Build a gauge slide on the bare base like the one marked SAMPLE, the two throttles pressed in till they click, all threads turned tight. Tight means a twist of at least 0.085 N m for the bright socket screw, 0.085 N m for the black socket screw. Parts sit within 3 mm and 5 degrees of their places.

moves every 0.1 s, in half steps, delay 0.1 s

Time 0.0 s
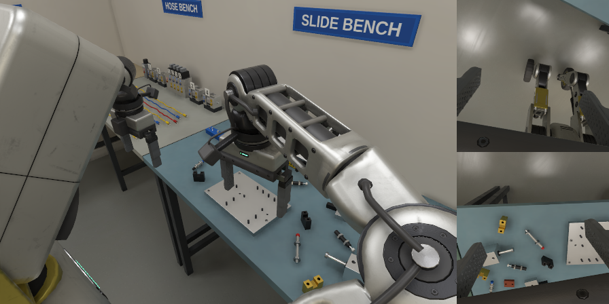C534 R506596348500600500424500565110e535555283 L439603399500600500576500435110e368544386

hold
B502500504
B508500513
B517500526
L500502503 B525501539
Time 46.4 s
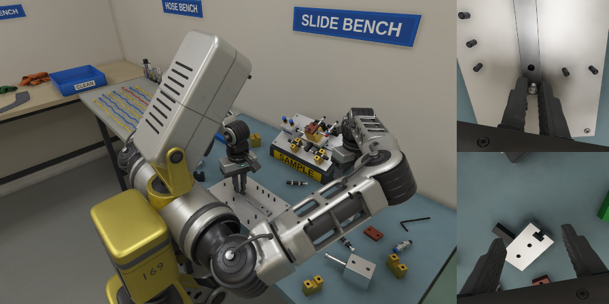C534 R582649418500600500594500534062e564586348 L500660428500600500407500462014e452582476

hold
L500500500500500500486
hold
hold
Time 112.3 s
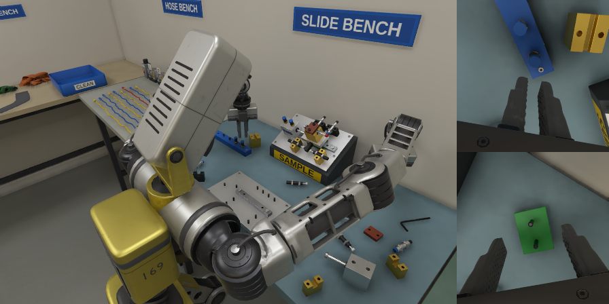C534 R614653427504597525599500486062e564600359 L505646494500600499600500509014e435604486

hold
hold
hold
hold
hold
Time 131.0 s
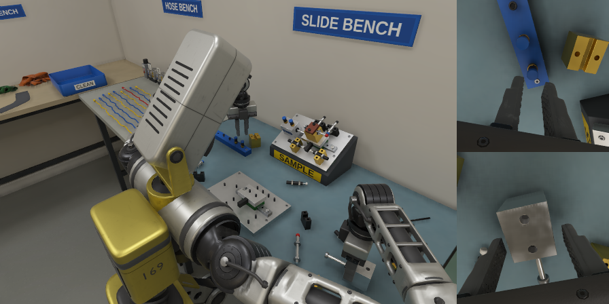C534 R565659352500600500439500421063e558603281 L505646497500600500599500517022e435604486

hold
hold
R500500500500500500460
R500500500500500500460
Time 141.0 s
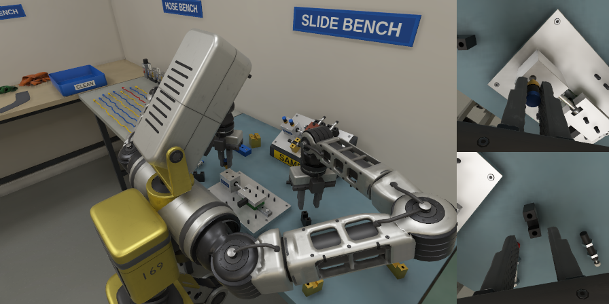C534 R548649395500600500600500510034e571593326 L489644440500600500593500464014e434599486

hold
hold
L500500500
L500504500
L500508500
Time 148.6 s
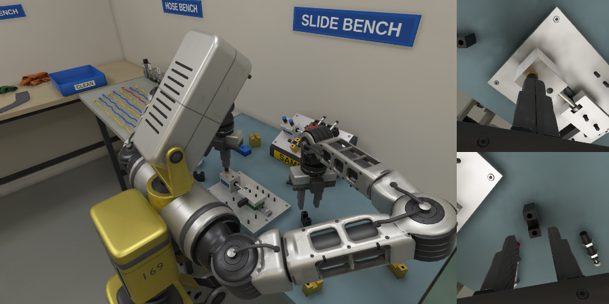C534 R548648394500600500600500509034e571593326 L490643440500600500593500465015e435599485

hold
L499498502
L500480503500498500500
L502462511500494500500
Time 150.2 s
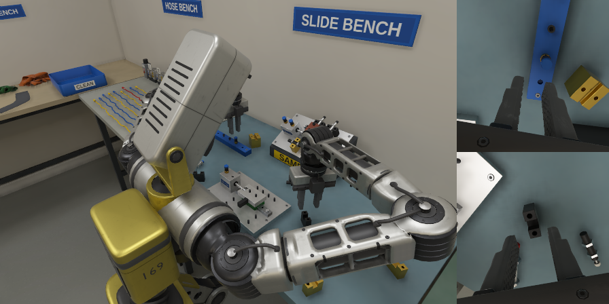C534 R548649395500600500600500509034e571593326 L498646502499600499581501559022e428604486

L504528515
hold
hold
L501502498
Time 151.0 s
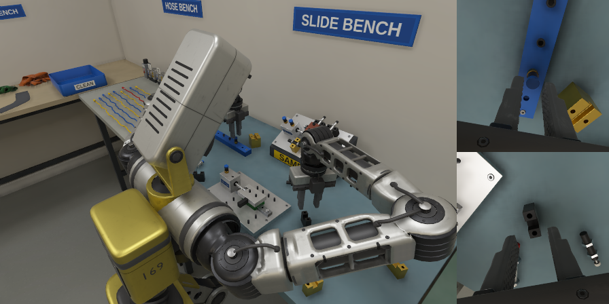C534 R548649394500600500600500509034e571593326 L499654505500600500578500563022e429607487

L501538498500498500500e497508500
L501522498e502508501
L500510500500500500500e500502500
hold
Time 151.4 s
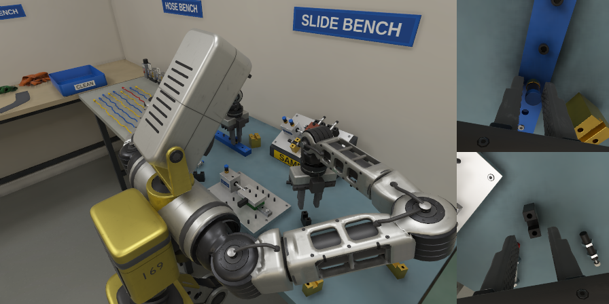C534 R548649395500600500600500509034e571593326 L499661505500600500577500563022e429609487

L500498500
hold
hold
L500500500500500500478
hold
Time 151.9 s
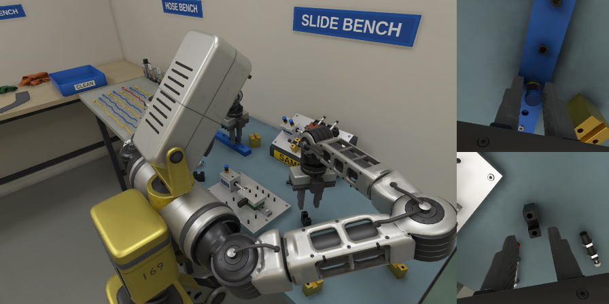C534 R548649394500600500600500509034e571593326 L499661505500600500578500563022e429608487

hold
hold
L498488499
L500466497
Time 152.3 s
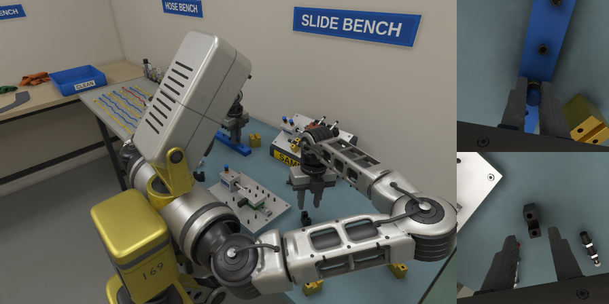C534 R548649394500600500600500509034e571593326 L499661505500600500578500563014e429608487

L500448480500506500500
L499440450500516500500
L495442420500526500500
L495448400500532500500
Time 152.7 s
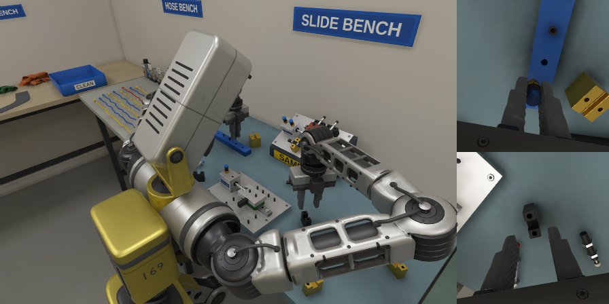C534 R548649395500600500600500509034e571593326 L498650498501600500582499557014e428605487

L494458388499536502500
L493464382499536502500
L494466380499538502500
L494468380497538500500e522474496
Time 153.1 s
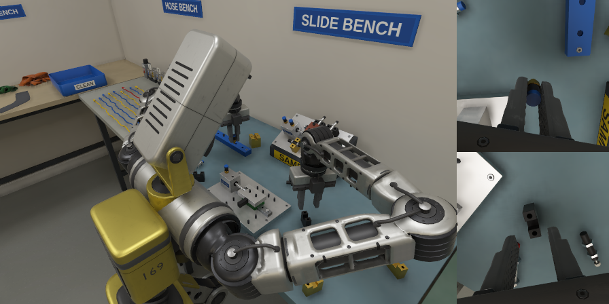C534 R548649394500600500600500509034e571593326 L497641474500600501594500534014e427602486

L494472380497538500500
L493474379500538500500
L496484382500538500500
L496496389497534500500
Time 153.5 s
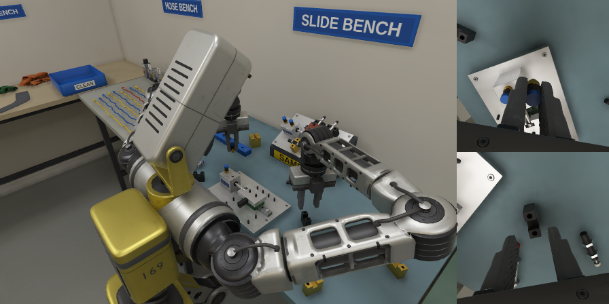C534 R548649395500600500600500510034e571593326 L495635449500600501600500507014e434597485

L497514414497526500500
L498534452497516500500
L500548480e509514501
L500552493
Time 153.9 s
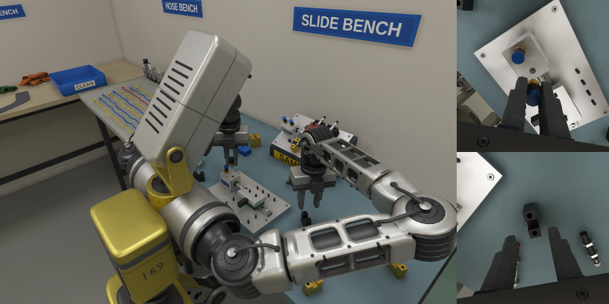C534 R548649394500600500600500510034e571593326 L495639434500600500600500490014e443595484

L500538497500500500500
L500518500
hold
hold
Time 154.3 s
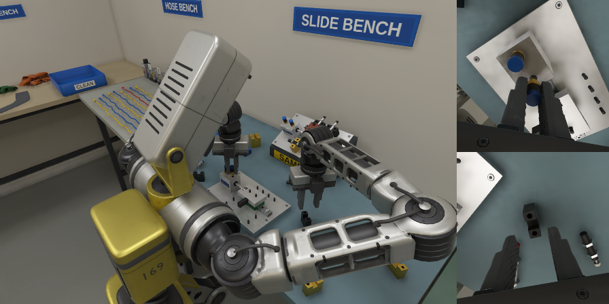C534 R548649394500600500600500510034e571593326 L495646434500600500599500490014e443598484

L500500500
L500502500
L500508503
L500512503
L499512502
L500510500
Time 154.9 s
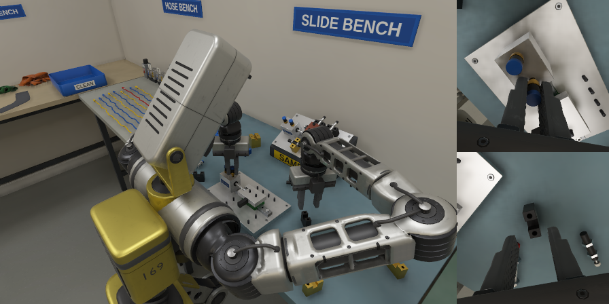C534 R548649394500600500600500509034e571593326 L495647434500600500599500490014e443599484

hold
hold
hold
L500504500
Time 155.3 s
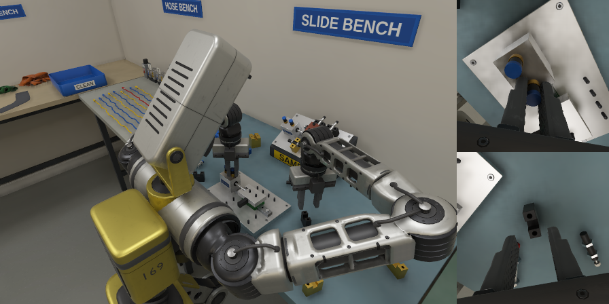C534 R548649394500600500600500509034e571593326 L495648434500600500600500490014e443599484

L500510500
L500514500
L500514500
L500522500
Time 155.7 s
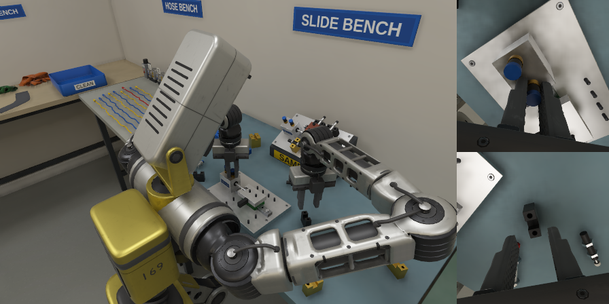C534 R548648394500600500600500509034e571593326 L495649434500600500600500490014e443600485

L500526500
L500530500
L500534500
hold
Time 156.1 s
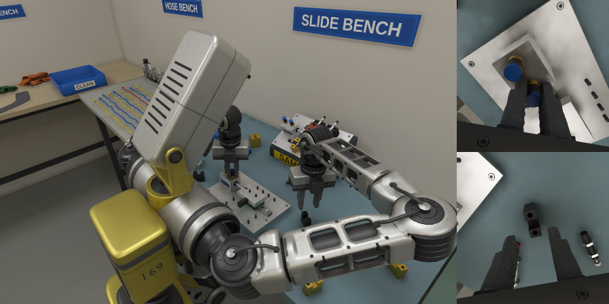C534 R547649394500600500600500510034e571593326 L495650434500600500599500490015e443600485

L502502501
hold
hold
L502502501
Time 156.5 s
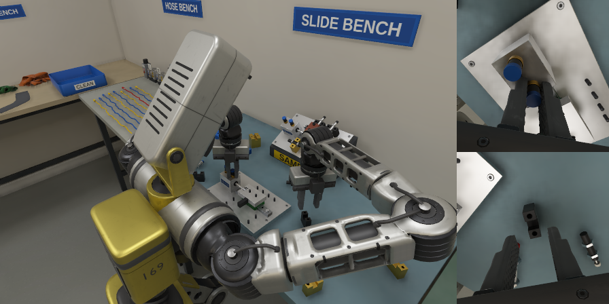C534 R548649394500600500600500509034e571594326 L495650434500600500599500490014e444600485

hold
hold
L502498501
L502494501
L502492501
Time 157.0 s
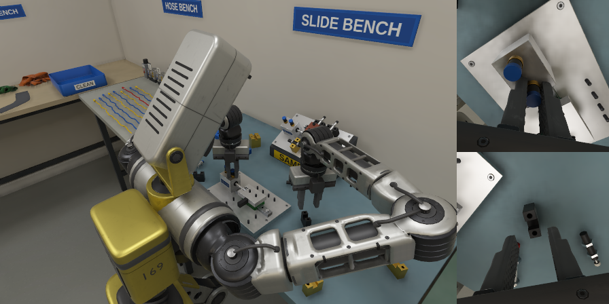C534 R548649394500600500600500509034e571593326 L495650434499600500599501490014e444600485

hold
hold
hold
L502504501
L502510501
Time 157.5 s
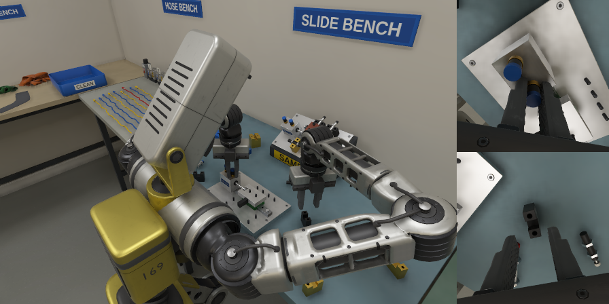C534 R548649394500600500600500509034e571593326 L495649434499600499599501490014e444600485

hold
hold
hold
L500506503500500500511
hold
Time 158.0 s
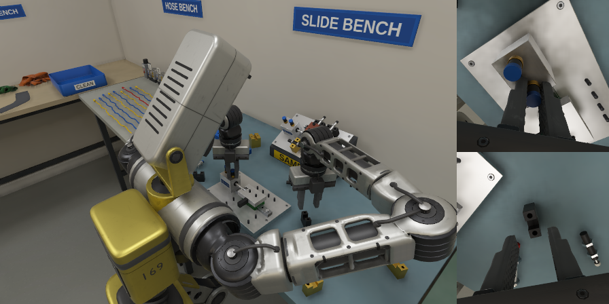C534 R548649394500600500600500510034e571593326 L495650434500600500599500490014e444601485

hold
hold
R500516500500498500500 L500490500
R500540500500494500500 L500464500
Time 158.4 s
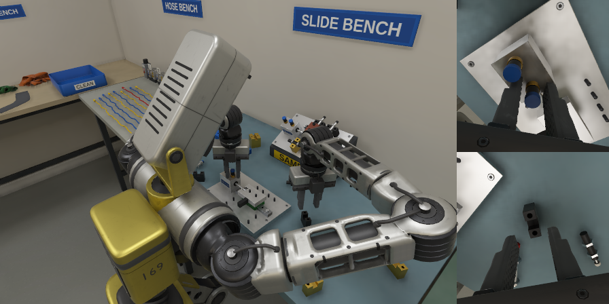C534 R548649394500600500600500510034e571593326 L495650434500600500600500490025e443601485

R500544500500494500500 L499444502500496500500
R500524500 L495438504500490500500
L484452516500468500500
L472476532500438500500e449484503
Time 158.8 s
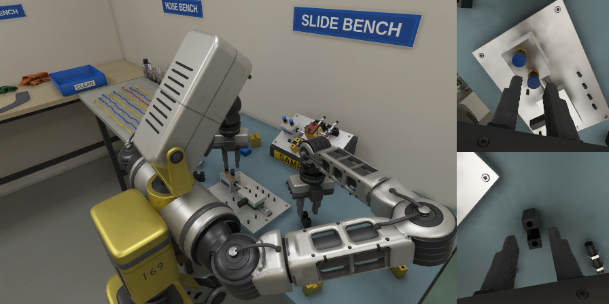C534 R548656394500600500599500513034e572597326 L494639435500600500600500496025e443596484

L461498544500414500500
L456516547500400500500
L455526549500396500500
L456530552500396500500
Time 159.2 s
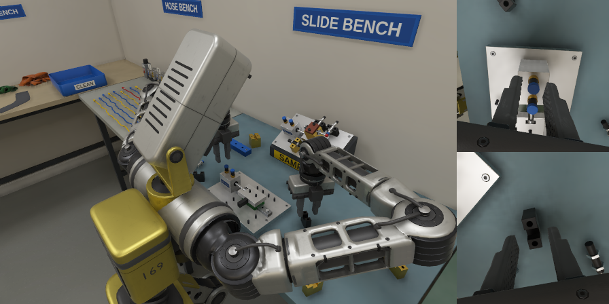C534 R548656394500600500599500513034e572597326 L486639444500600499582500557025e430596485

L456532552502396501500
L454534551502396501500e424524490
L459532544500408500500e432520486
L470524535500430500500
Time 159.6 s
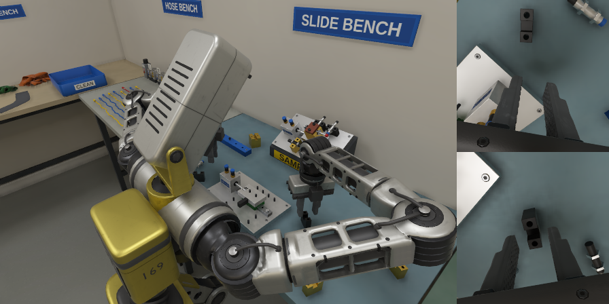C534 R548656394500600500599500513034e572597326 L476646455500600500521500598025e413602484

L482516522502456501500
L491508509502480501500
hold
hold
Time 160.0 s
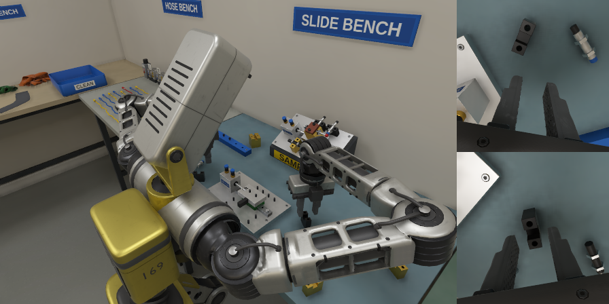C534 R548656394500600500599500513034e572596326 L473649459500600500493500600025e406604482

hold
R499518502 L502500501500502500509
R499536502
R499542502 L500500500
R500534500
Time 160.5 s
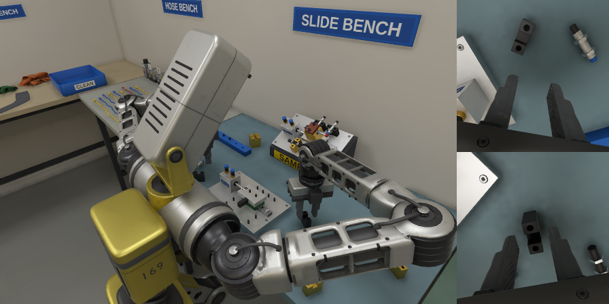C534 R547659395500600500599500513034e572598327 L473649459500600500494500600034e406604482

R500522500
hold
hold
hold
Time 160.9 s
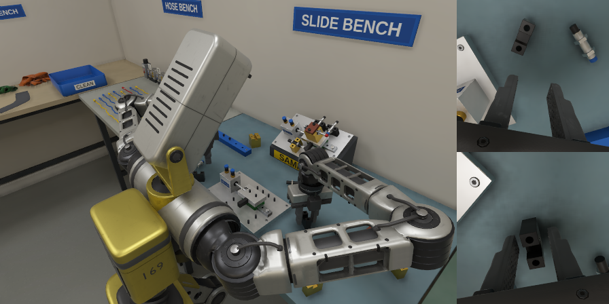C534 R547664395500600500599500513034e573601327 L473649459500600500494500600034e406604482

R500498500500500500466
hold
hold
hold
R499486502500498500500
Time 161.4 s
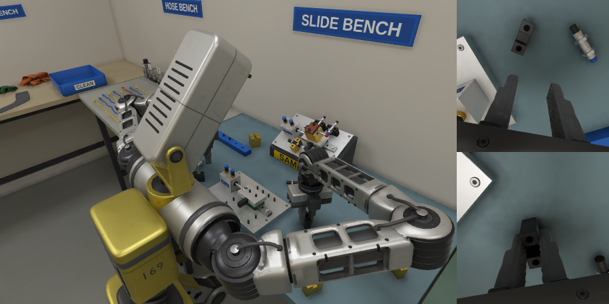C534 R547664395500600500599500513015e573600327 L473649459500600500494500600034e406604482

R495460507500496500500
R479440527500484500500
R453434552500466500500
R431442576500452500500e476464596
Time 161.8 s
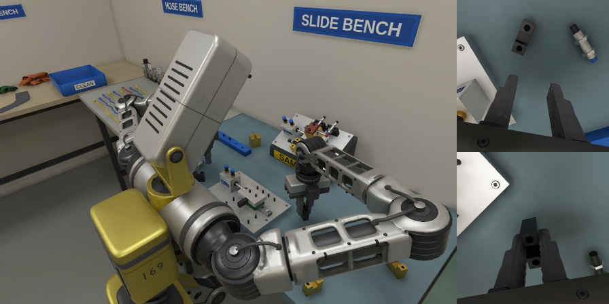C534 R544655398500600500598500521015e572597330 L473649459500600500494500600034e406604482

R420456588500444500500e465468610
R425478581500448500500
R439506565500458500500
R463530542502472501500
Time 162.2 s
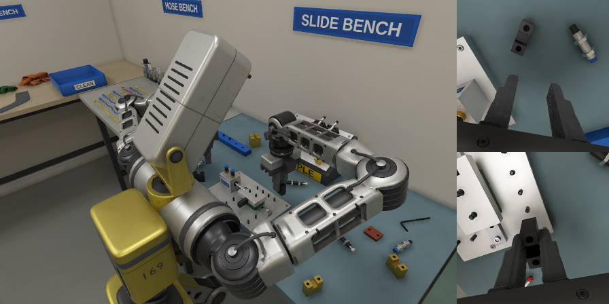C534 R529648415500600500583500556015e566591351 L473649459500600500494500600034e406604482

R483544520
R497538505
R501520498500500500500
hold
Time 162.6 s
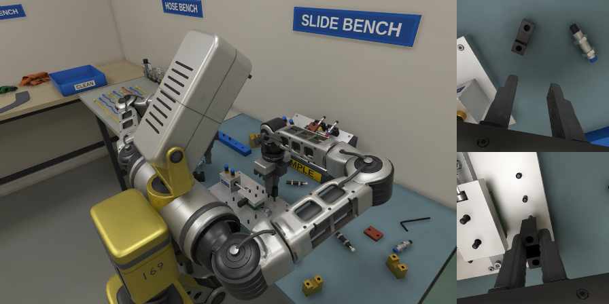C534 R525655419500600500578500563015e564595358 L473649459500600500494500600034e406604482

R500500500
hold
R500502500
R500506500
R500510500500498500500
R500516500
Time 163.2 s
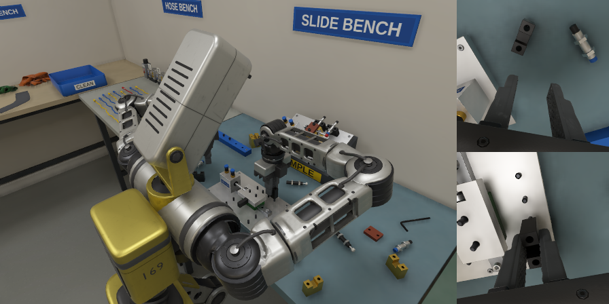C534 R525656419500600500578500563015e564596358 L473649459500600500494500600034e406605482

R500520500
R500520500
R500514500
hold
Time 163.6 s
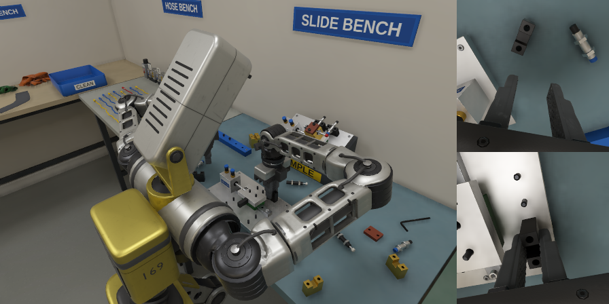C534 R525660419500600500577500563015e564598359 L473649459500600500494500600034e406605482

hold
R500504500500500500510
hold
hold
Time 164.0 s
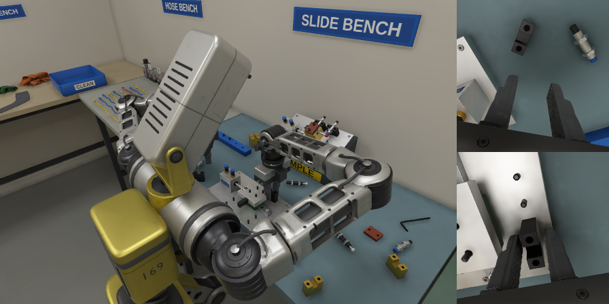C534 R525660419500600500577500563025e564598359 L473649459500600500494500600034e406605482

hold
R500486500 L485502490499508512500
R500462500 L459508475500522532500
R504444498 L449520468501528540500
